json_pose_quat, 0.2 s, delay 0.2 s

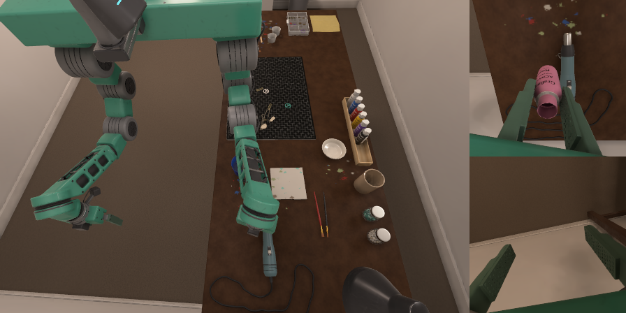R 440 -276 141, 3 0 -100, 2 100 0, 104. L 470 280 187, 0 0 -100, 32 95 0, 34. Base. Camera 588 242 948, -45 -3 -89, 1 100 -4
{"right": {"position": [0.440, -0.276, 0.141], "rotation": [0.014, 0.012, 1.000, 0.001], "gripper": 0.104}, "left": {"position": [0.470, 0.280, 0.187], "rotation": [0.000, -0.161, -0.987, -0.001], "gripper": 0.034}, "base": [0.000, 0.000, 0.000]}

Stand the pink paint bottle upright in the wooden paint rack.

{"right": {"position": [0.439, -0.274, 0.141]}, "left": {"position": [0.470, 0.281, 0.187], "rotation": [0.001, -0.161, -0.987, -0.001], "gripper": 0.031}, "base": [-0.021, 0.028, 0.189]}
